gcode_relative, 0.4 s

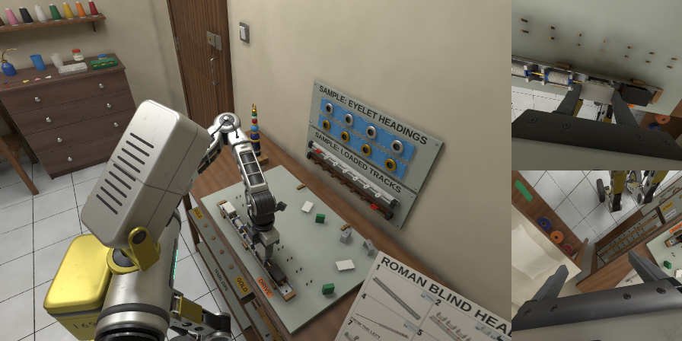R 270 -299 315, 0 0 -100, 0 100 0, 110. L 331 168 90, 0 1 -100, 43 -90 0, 55. Base. Camera 259 -367 862, 8 77 -64, 99 -11 -1

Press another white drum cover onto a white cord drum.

T2 G91 G1 X-0.5 Y-0.8 Z-2.5 A0.2 B0.1 C0.5 S44.8
